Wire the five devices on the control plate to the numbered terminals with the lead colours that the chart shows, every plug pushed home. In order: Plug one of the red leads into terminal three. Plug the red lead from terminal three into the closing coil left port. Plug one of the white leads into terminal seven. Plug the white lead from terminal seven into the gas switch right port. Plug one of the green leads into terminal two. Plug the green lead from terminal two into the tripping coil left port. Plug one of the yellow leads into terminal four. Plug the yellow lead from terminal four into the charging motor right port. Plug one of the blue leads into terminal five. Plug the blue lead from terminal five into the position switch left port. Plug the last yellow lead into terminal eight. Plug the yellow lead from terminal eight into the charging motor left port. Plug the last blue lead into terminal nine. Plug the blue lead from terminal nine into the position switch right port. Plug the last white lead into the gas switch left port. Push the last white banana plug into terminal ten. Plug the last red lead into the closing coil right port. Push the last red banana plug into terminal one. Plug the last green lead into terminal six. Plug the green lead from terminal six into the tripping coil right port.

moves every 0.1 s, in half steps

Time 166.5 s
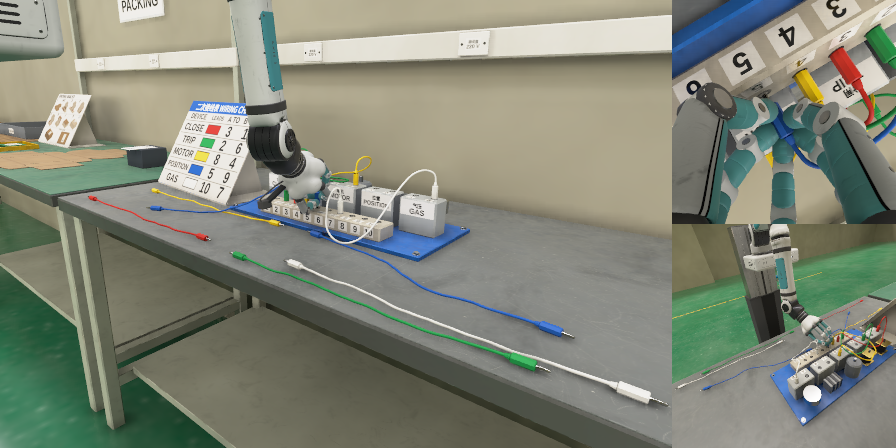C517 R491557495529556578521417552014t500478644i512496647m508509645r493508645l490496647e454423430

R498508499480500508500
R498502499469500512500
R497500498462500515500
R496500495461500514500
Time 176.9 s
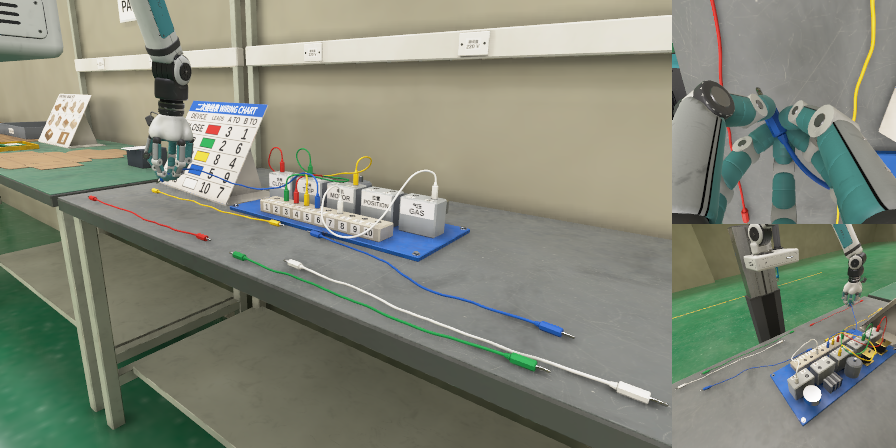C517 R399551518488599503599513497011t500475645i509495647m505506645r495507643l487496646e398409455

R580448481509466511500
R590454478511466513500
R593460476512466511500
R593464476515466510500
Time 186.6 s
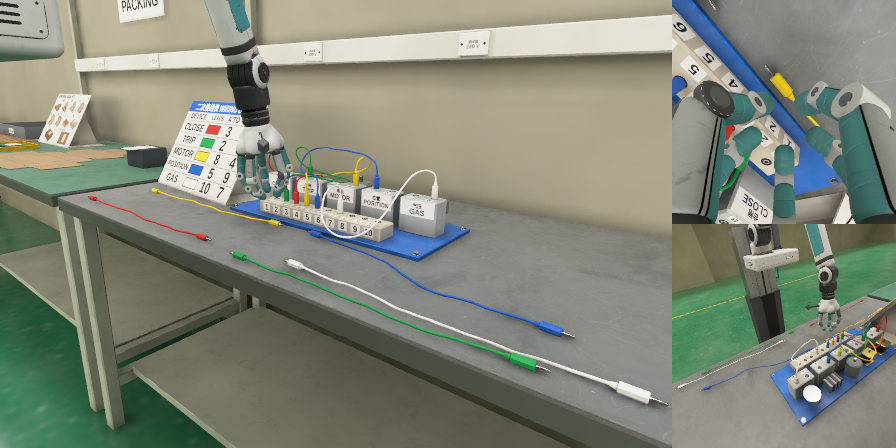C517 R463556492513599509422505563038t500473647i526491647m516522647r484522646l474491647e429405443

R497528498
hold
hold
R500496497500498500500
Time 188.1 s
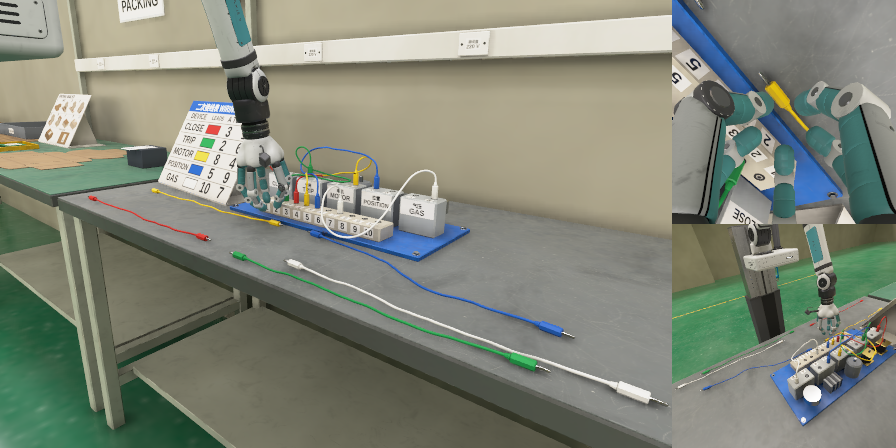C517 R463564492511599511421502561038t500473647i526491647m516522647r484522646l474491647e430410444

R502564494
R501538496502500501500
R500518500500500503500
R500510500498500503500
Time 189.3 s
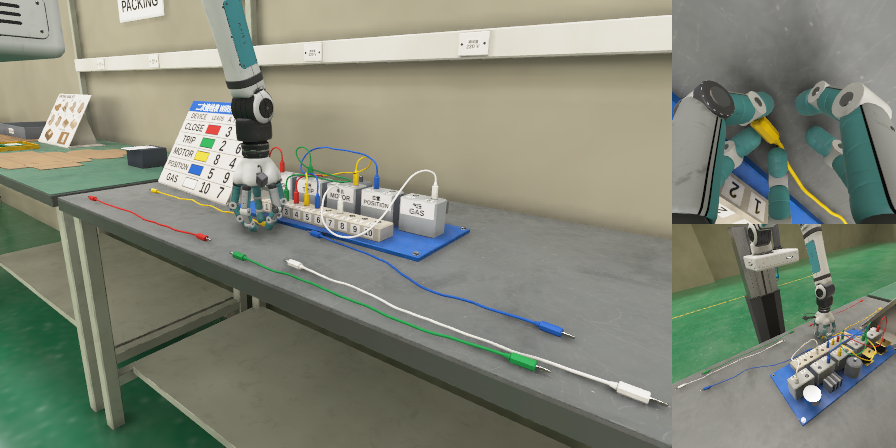C517 R459572486502600503420500561041t500473647i527492647m516522647r477522647l473492647e433418446

R500482497496500502500i499500500r511500499
R505464503495500504500i499500500r510500499
R506454509494500498500r502499500
R503458507493500493500r498499500
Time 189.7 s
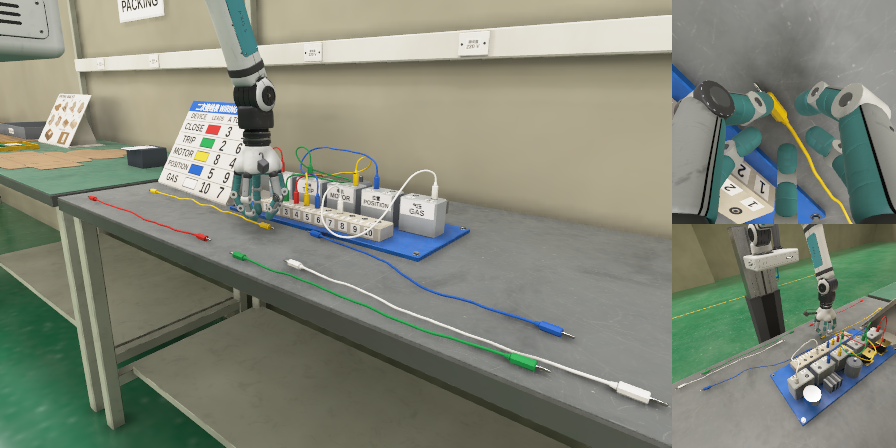C517 R459565487503600499421503561037t500473647i526492647m516522647r487522647l474491647e432414445

R500458507493500493500r497500500
R500462507493500493500
R500476503
hold
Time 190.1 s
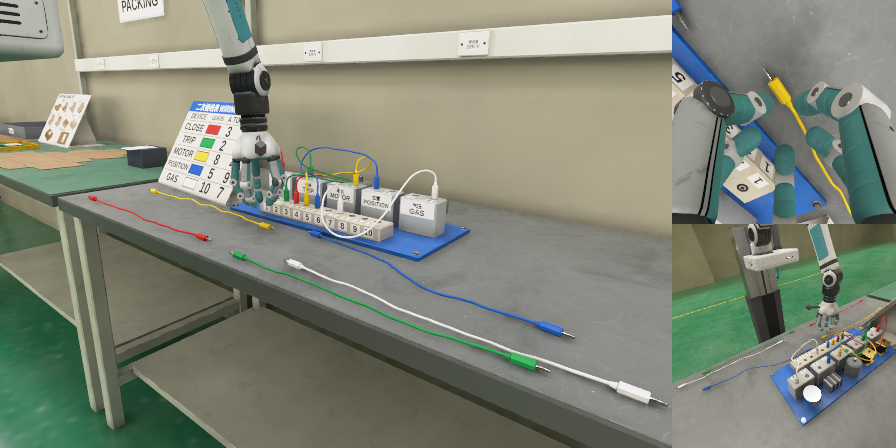C517 R459559489507600495421508560038t500473647i526492647m516522647r485522646l474491646e429410445

hold
R500498497
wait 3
R500498497
hold
hold
R505530493500508500500
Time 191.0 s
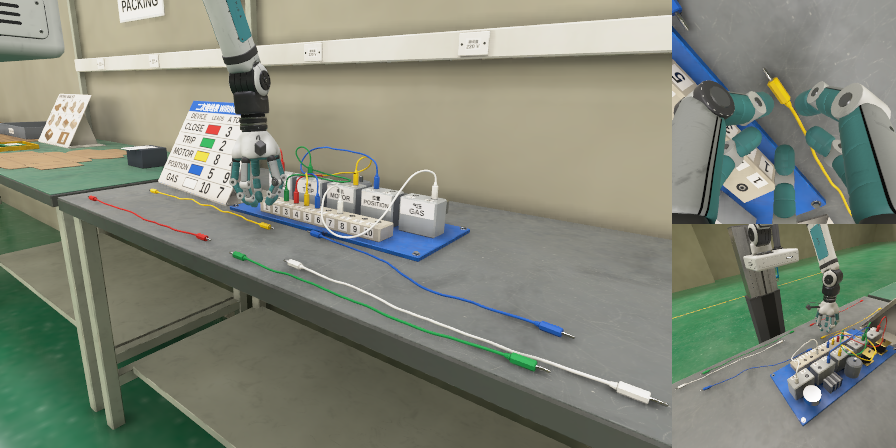C517 R459559489507600495421508560038t500473647i526492647m516522647r484522647l474491646e428409445

R510558493500514500500
R509560494
R504542498
R500528497
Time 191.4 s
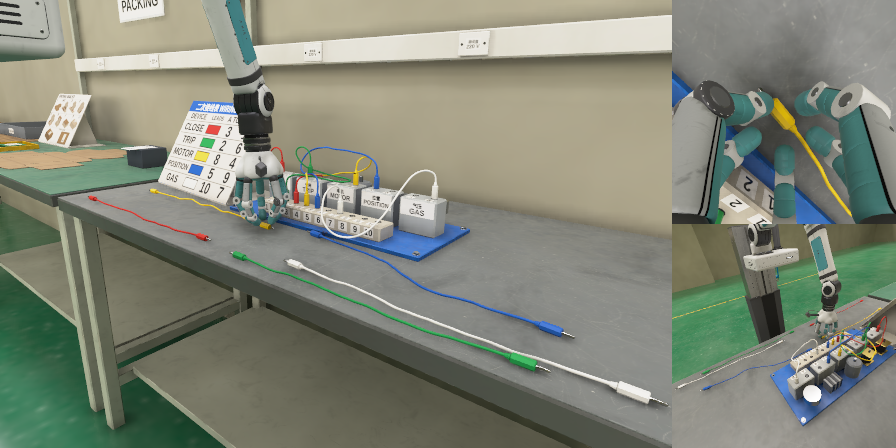C517 R461571488506600494425508565038t500473647i526492647m516522647r484522647l474491646e431419448

R500516497501500498500t500502500i498501500m499499500r500498500l501500500
R500510497t500501500i495502500m497496500r502496500l505501500
R497510498t500501500
Ri495501500m497496500r503496500l505502500
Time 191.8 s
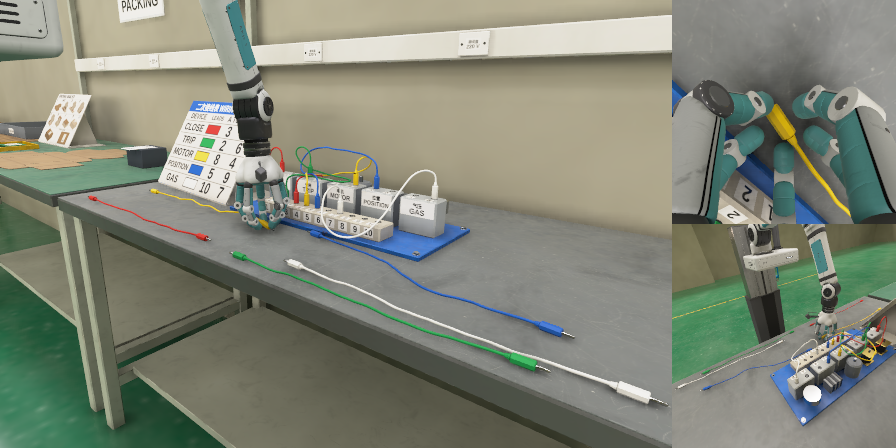C517 R461572488507600494425509565035t500472647i522493647m514520647r486520647l477492647e431421449

Ri494501500m497496500r503496500l505502500
Rt500501500i494501500m496496500r503496500l505502500
Ri494502500m496496500r503496500l505502500
R500508497t500501500i494502500m496495500r503496500l505502500
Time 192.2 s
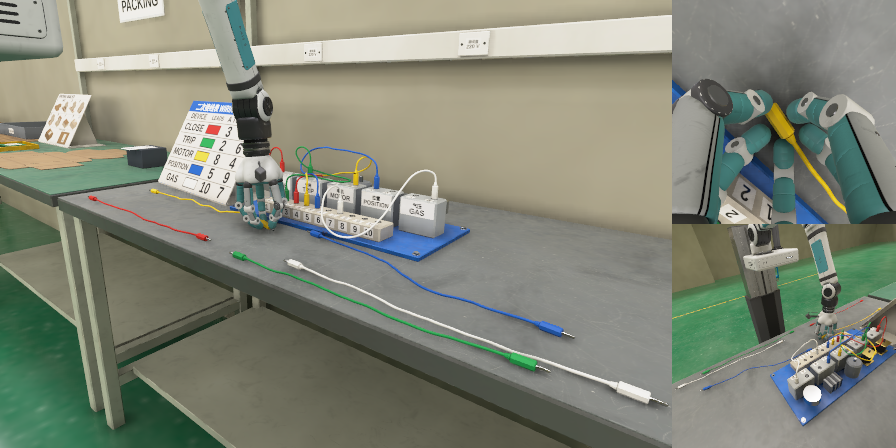C517 R461572488507600494425509565029t500471647i516494647m512516647r489515647l482494647e431421449

R500506497t500501500i494502500r503496500l505502500
Ri494502499m496495499r503496500l505502500
Ri498501499m496495499r504495500l506502500
R498504496m497497499r501499499l506502499
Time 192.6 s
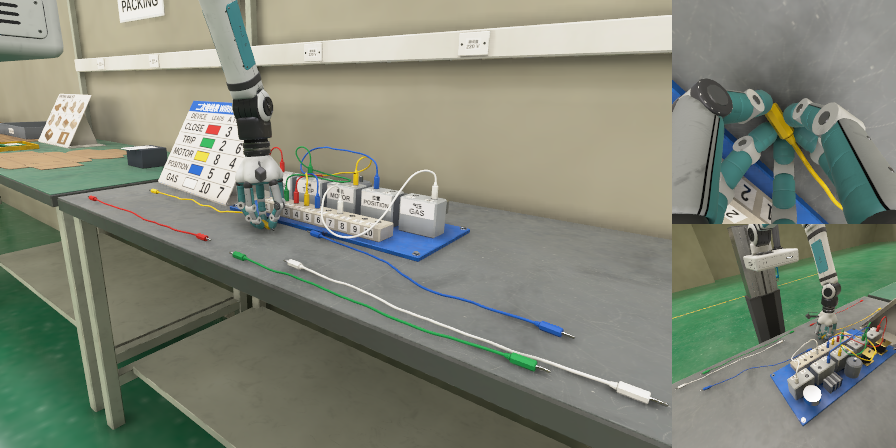C517 R461572488507600494425509565023t500471647i513496648m509512647r491512648l487496648e431421449

R498502496t500505498i491503495m496494496r505494496l507502496
R499498494t500515493i477508486m488484487r512484487l519506487
R498490496t500524487i467511474m481475476r519474476l529509475
R500476497t500526486i465511471m480472473r520472472l532510472
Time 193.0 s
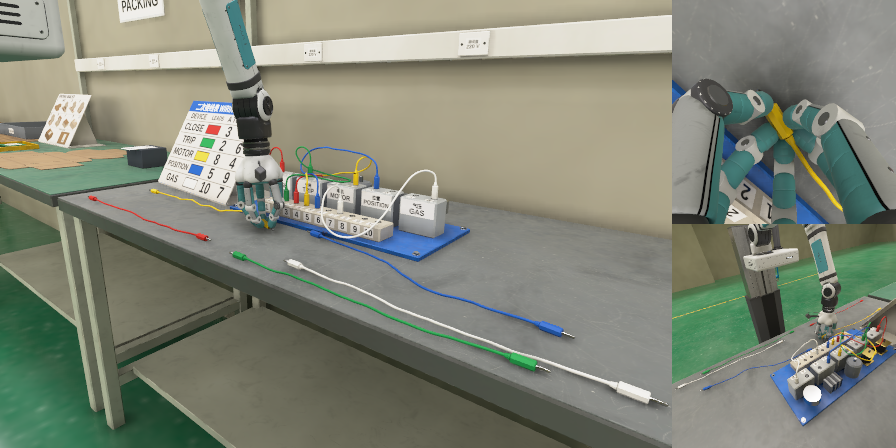C517 R460572488507600494425509565017t500476645i511496647m508510646r492510646l489497647e431420449

R500462497t500521488r520473473
R500450497m481475475r519474475
R500446497
R501462498
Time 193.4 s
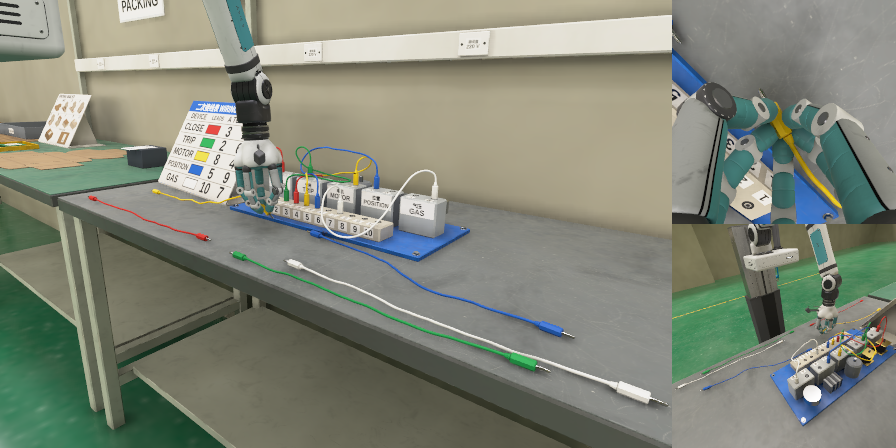C517 R460562488507600495425509565014t500478644i511496647m508509645r493509645l490496646e430412446

hold
hold
hold
hold
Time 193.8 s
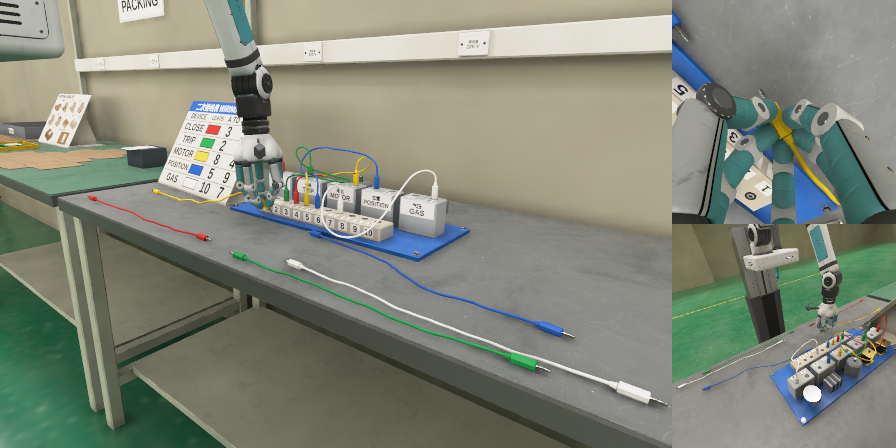C517 R460561488507600495425509565014t500478644i511496647m507509645r493509645l490496646e429411445

hold
R497474488499504504500
R493452475500508510500
R488444455500514517500
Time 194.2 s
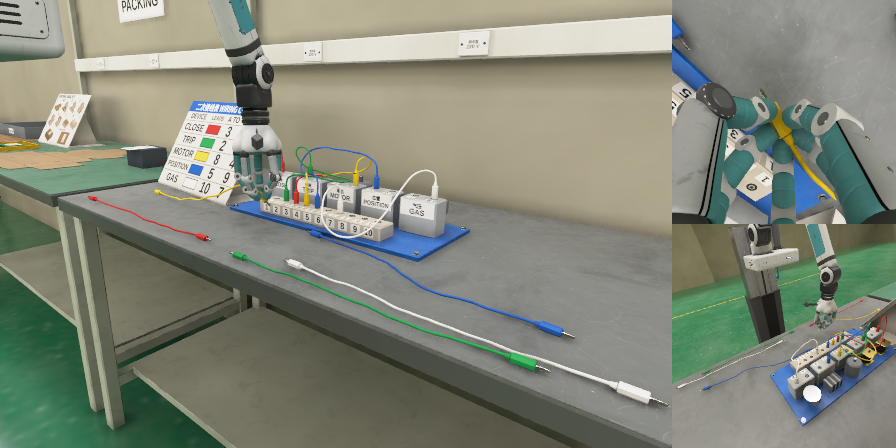C517 R459554485502600495427505568014t500478644i511496647m507509645r493509645l490496646e429406443

R485452438499520526500
R493460431501524530500
R509468433503526530500
R531474446507528525500
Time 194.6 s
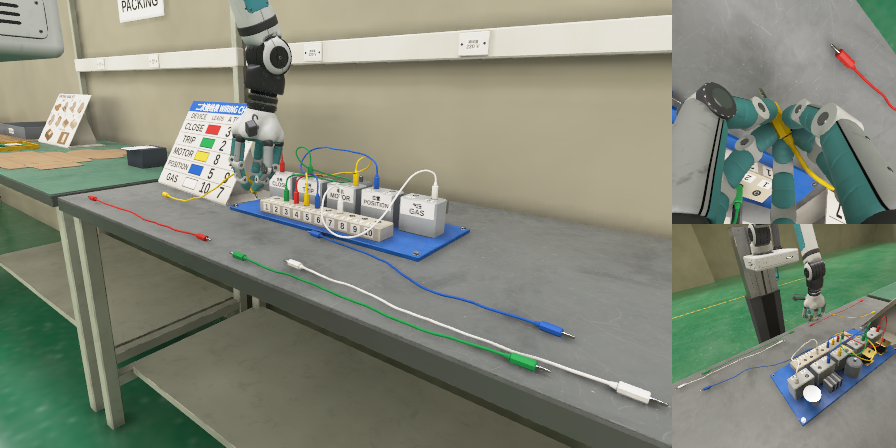C517 R458546471481598498441490580014t500478644i511496647m507509645r493509645l490496646e435398433

R550478462512528521500
R561482477517528517500
R567484489520528517500
R570486496524526515500
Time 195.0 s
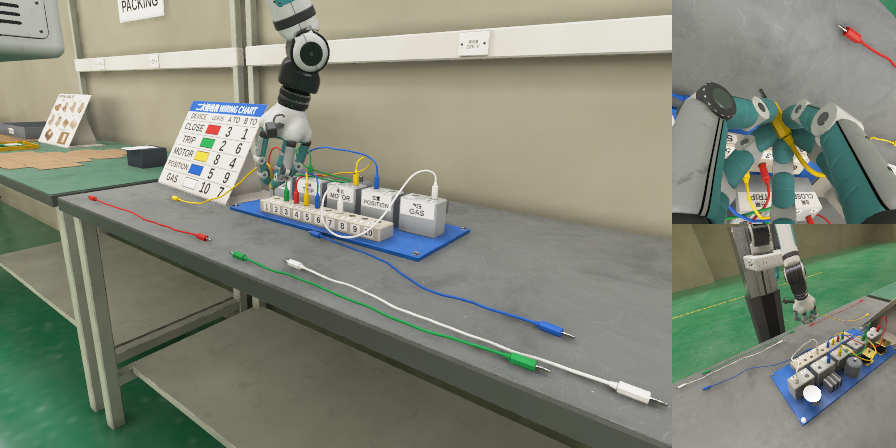C517 R471543468470594516461473588014t500478644i511496647m507509645r493509645l490496646e445398423

R570488501527524514500
R568490504529524511500
R569492507530522509500
R569494510533522506500
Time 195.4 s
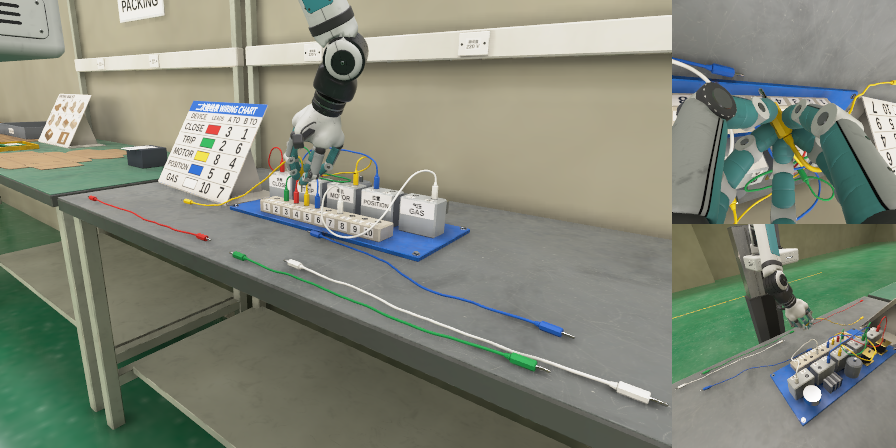C517 R487541470467585540479452585014t500478644i511496647m507509645r493509645l490496646e455403416

R570496513534520504500
R568500514535518503500
R567506516534518500500
R565514519536518498500
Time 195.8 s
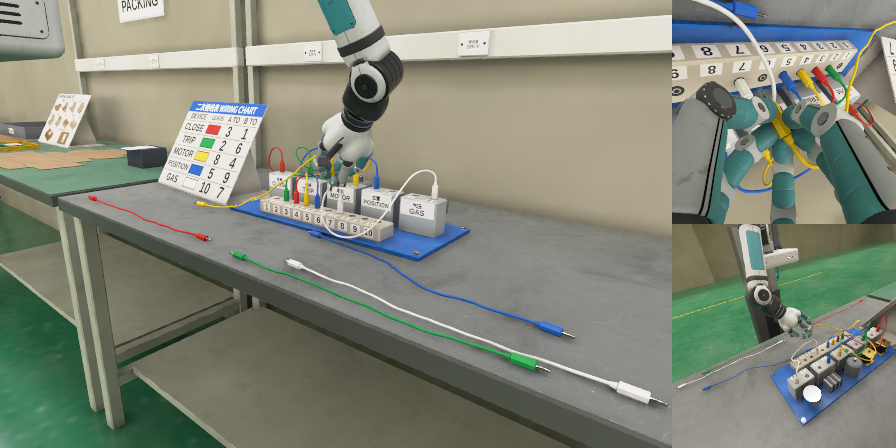C517 R502541475473571564491431572014t500478644i511496647m507509645r493509645l490496646e463413410

R559524520534518497500
R543540519528514498500
R528550515521510498500
R513546509511506498500
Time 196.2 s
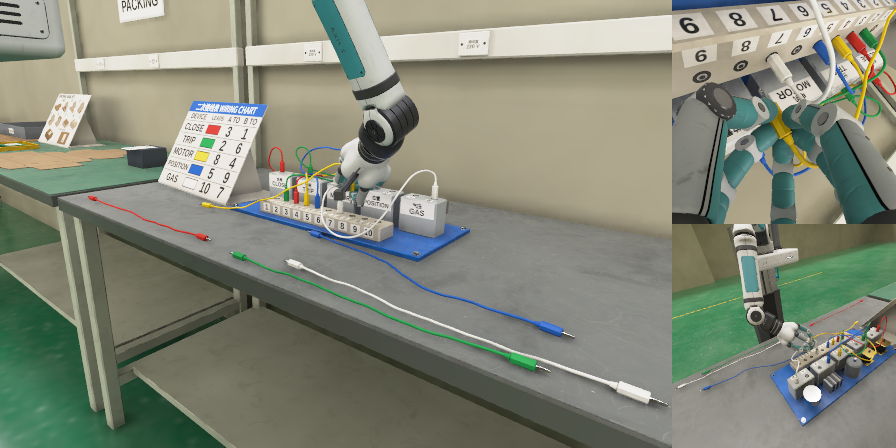C517 R511550479480558579496419559014t500478644i511496647m507509645r493509645l490496646e469428408

R502536504
R497520500
hold
hold
hold
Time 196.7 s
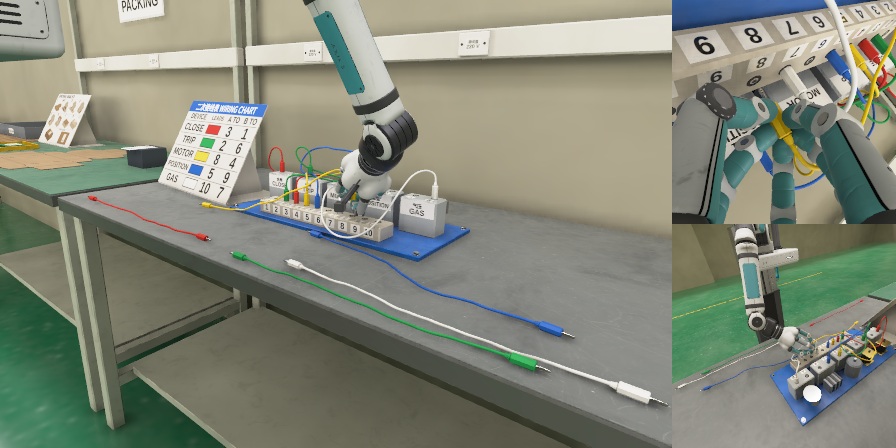C517 R512553479481558579496419559014t500478644i511496647m507509645r493509645l490496646e470433408

hold
R496498499
hold
R497498500
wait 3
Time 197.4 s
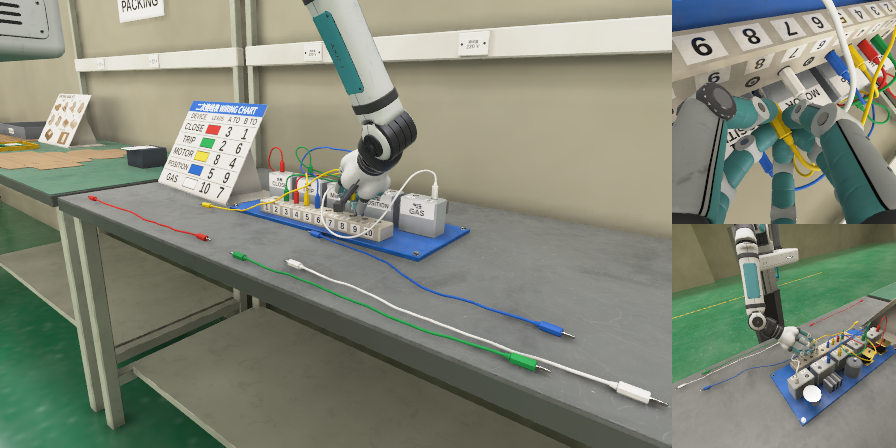C517 R511553479481558579496419559014t500478644i511496647m507509645r493509645l490496646e470433408

R498504499509502504500
R498508496518502506500
R498512496514500505500
R500510497506500502500
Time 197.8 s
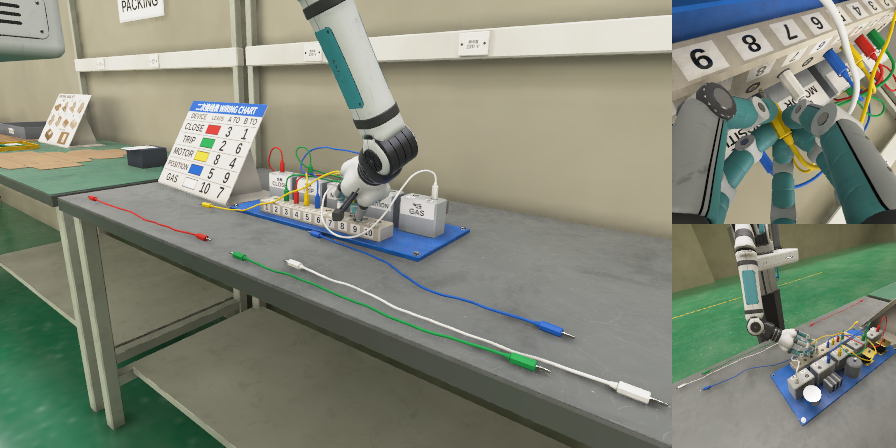C517 R511555479479551584499414552014t500478644i511496647m507509645r493509645l490496646e471438407

R498510499
R498510499
hold
hold
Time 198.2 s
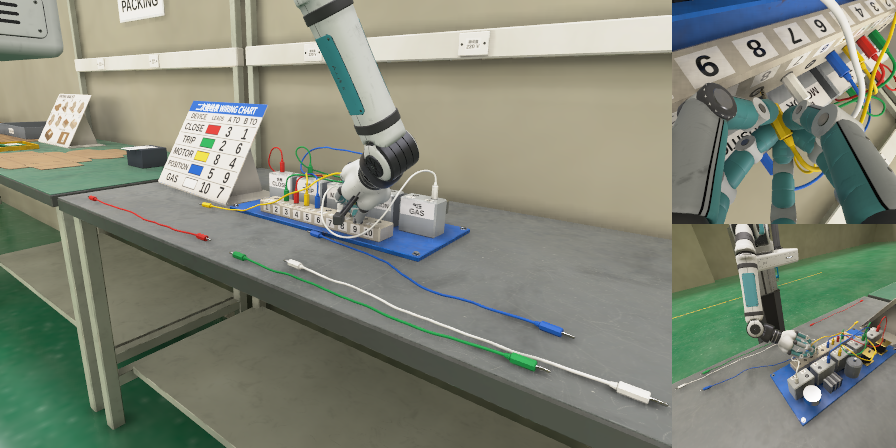C517 R511556479479550584499414551014t500479644i511497647m507509645r492509645l490497646e471440406

R497508500
Rr520474474l532509473
hold
R497500500
R497494498500500497500
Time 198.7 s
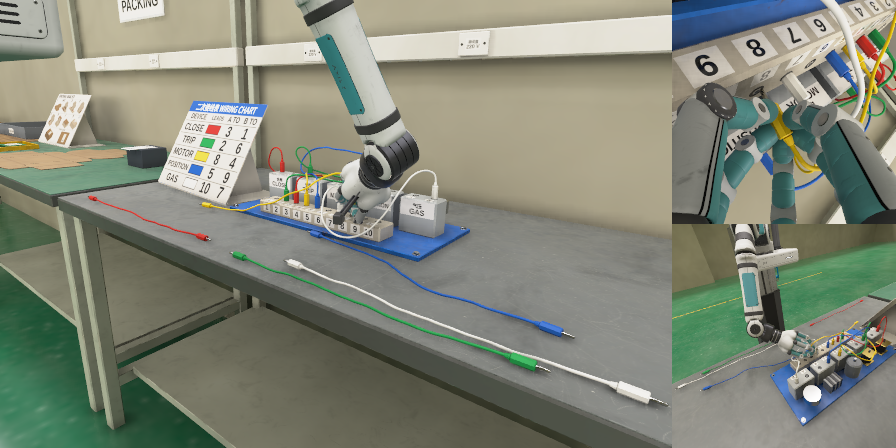C517 R511556479479550584500414551014t500478644i511496647m507509645r493509645l490496646e471440406

R497494498499494487500
R497494498498488479500
R497498498497490483500
R497506498
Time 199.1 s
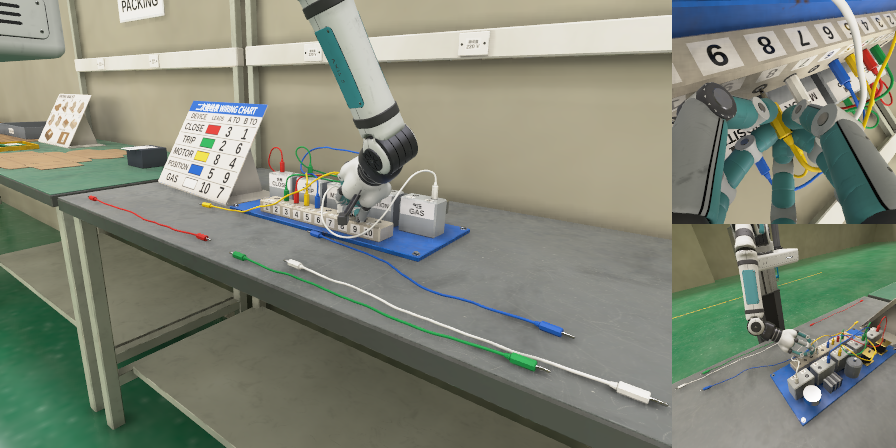C517 R511556479480553582487415552014t500478644i511496647m507509645r493509645l490496646e471437407

R498510499
R498510499
hold
hold
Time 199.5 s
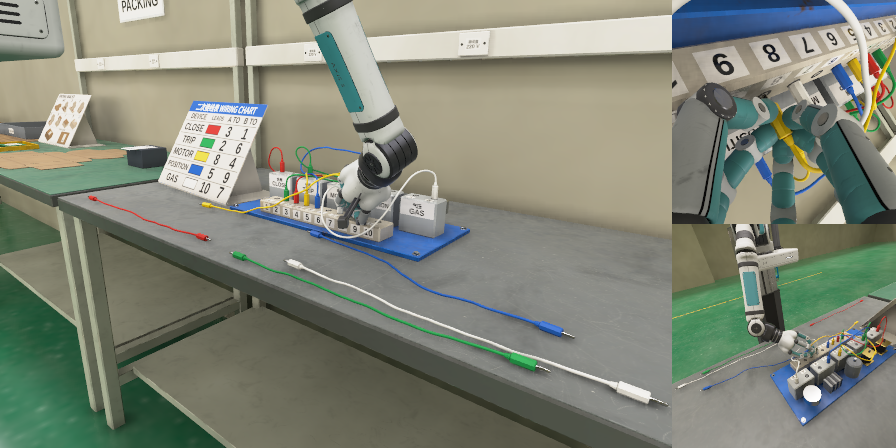C517 R511557479480553582487415552014t500478644i511496647m507509645r493509645l490496646e471439407

hold
R498508499496500499500
R497508498490500497500
R497506498479500495500
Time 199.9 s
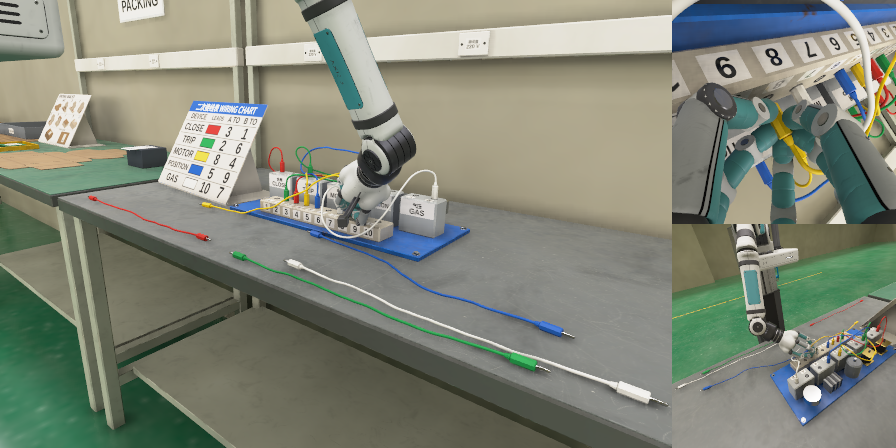C517 R511558479480558579486418556014t500478644i511496647m507509645r493509645l490497646e470438408

R497504498469500492500
R497500498463500490500i466509472r521474474l531510473
R497498498460500491500
R496500502460500491500t500508496m480474474r521474472
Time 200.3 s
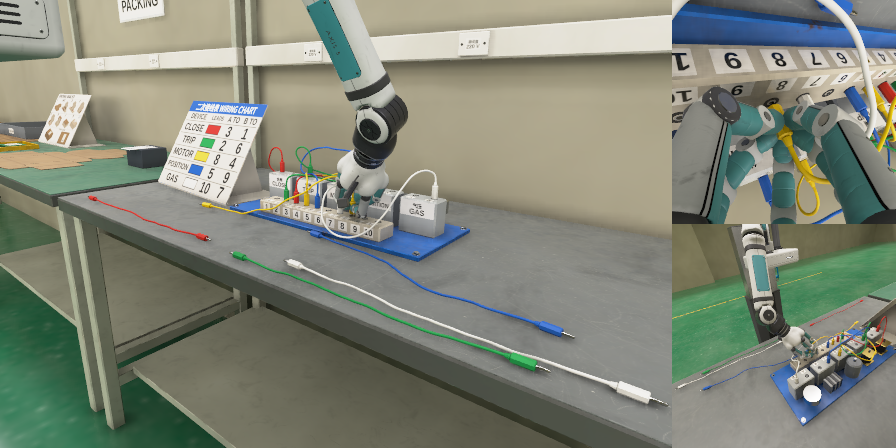C517 R511558479485578561481437575007t500487639i511497647m507508645r494508645l490497646e467429413

R497502500464500492500
R497510498t500506497i466509471
R496520495500500500500m481476475r520475473
R496526495506500502500r520476475
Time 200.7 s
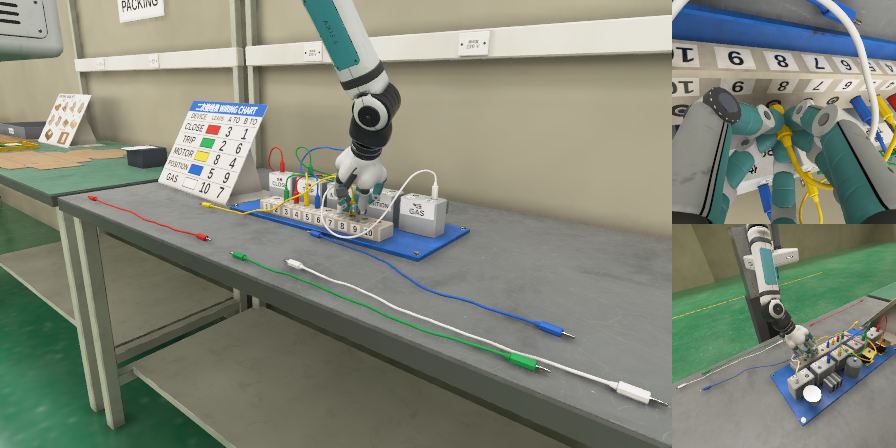C517 R511559479487583554480444580006t500486640i511497647m507508644r494508644l490497646e464426416

R495530497504500501500t500509494i466510471m482477476r518476476
R494524498502502501500
hold
R494520498499500502500
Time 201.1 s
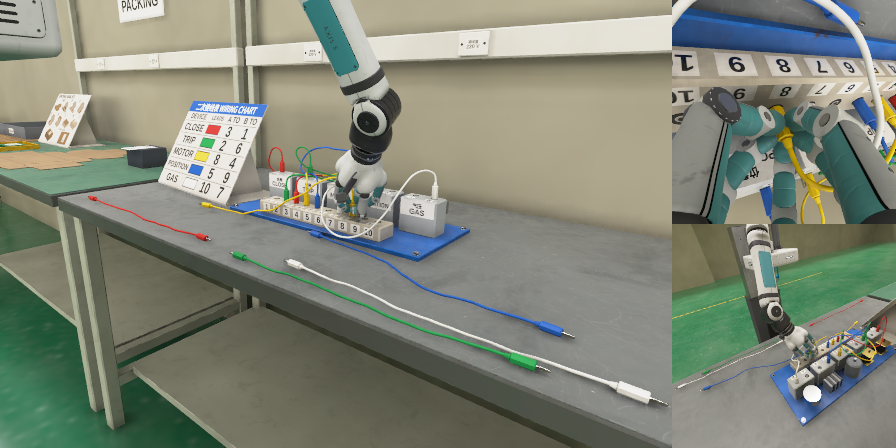C517 R511560480487582556480443580006t500487639i511498646m506508644r494508645l490498645e465428416

Ri466509472
hold
hold
hold
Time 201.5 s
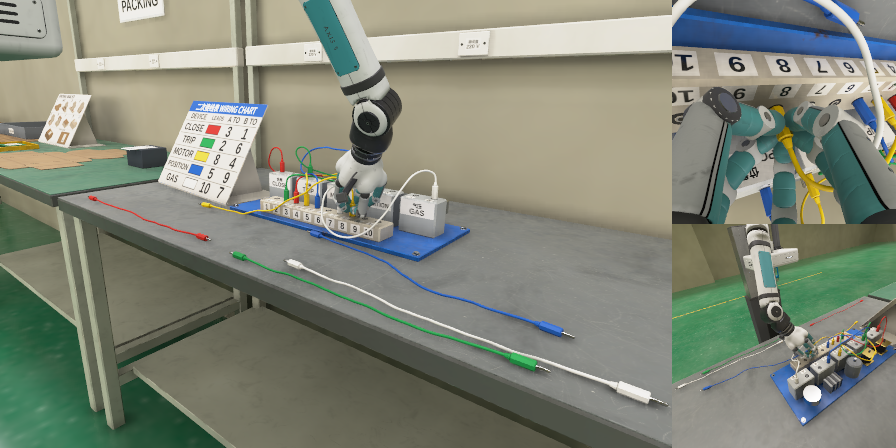C517 R511560480487582556480443579006t500487639i511498646m506508644r494508645l490498645e465428416

hold
hold
R494520498
hold
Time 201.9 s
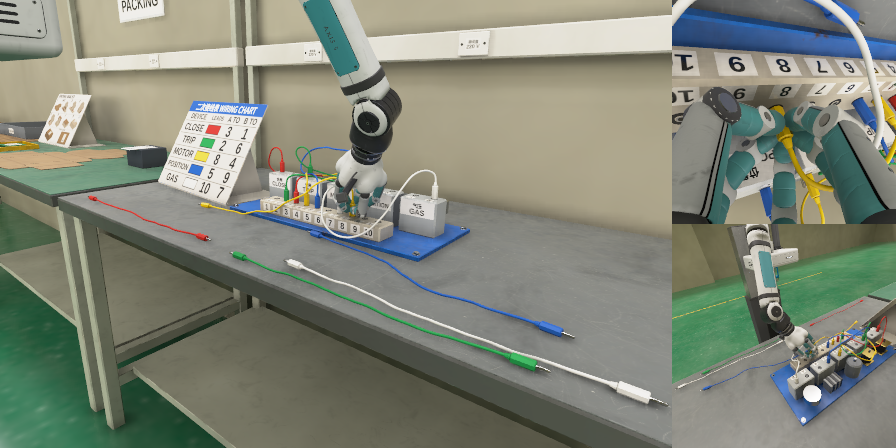C517 R511560480487582556480443579006t500487639i511498646m506509644r494508645l490498645e465428416

hold
hold
R496510499t500506497i475507482m487482485r513481484l523506483
R497500500t500502499i492502496m496494496r504494496l507502496
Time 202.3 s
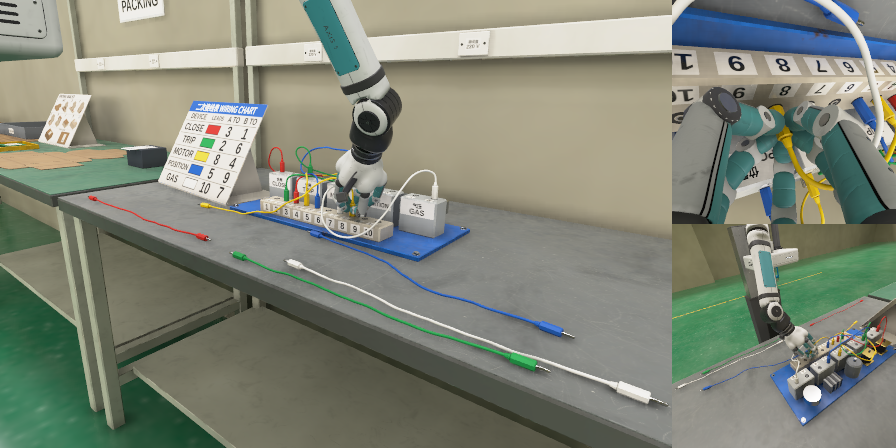C517 R511560480486582555480443580007t500487639i511498647m507508645r494508645l489498646e465428416

R498498499t500500499i500501500m500501500r500501500l500501500
Rt500499500i500501500l500501500
R497498498
R498496496i499500499
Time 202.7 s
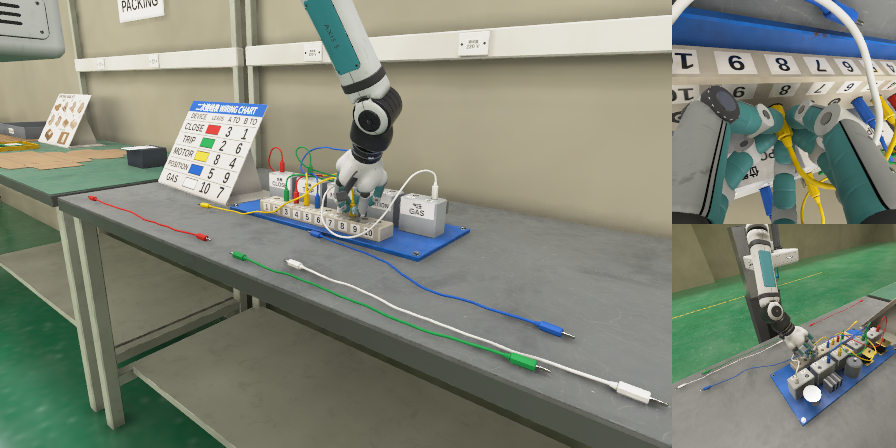C517 R511560480486582555480443580011t500486640i513498648m508511645r493511646l487498647e465427416

R499488494r501498499
R500480490t500499500m500499499r501499499l501500499
R502466484t500496500i503499498m502502499r498502498l497499498
R502456480499502502500t500489503i509497498m506508500r494508499l491496498
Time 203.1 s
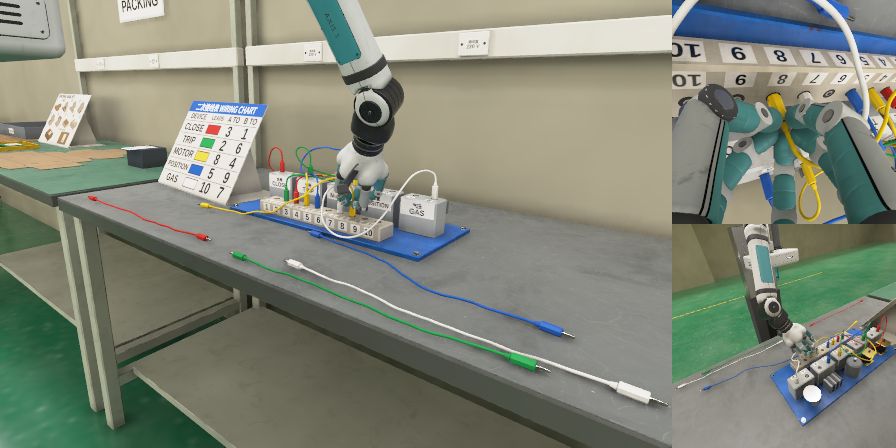C517 R511555477486582555481443580015t500483640i514497646m509512645r491512645l486497645e465423415

R497452480496512509500t500487505i511496499m508511501r491512500l487495499
R490452486491524516500t500489505i511495501m508511501r492511501l489495501
R477456494488528521500t500494504m504506502r496506502l494497502
R465460504487528522500t500498502m501502501r499502501
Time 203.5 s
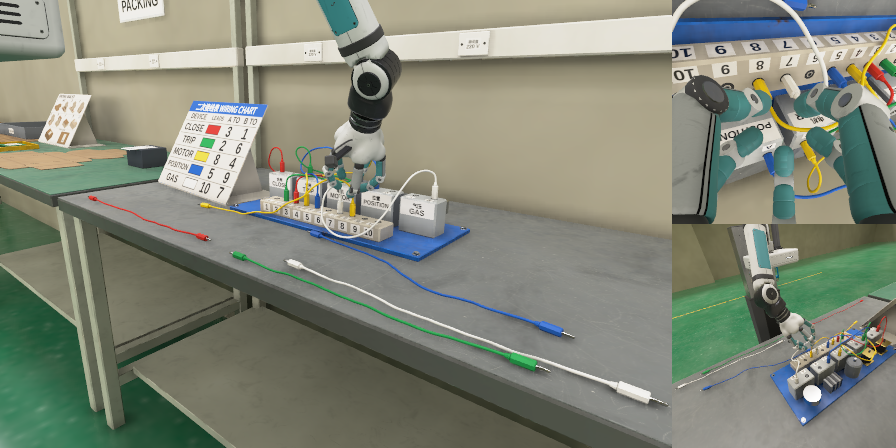C517 R508545475485584552502448585041t500470646i525492646m517522646r483523646l474492646e462414413

R453468513485528524500
R449474520485528524500t500502500
R448480524484526523500r500499500
R447484526482526522500t500502500
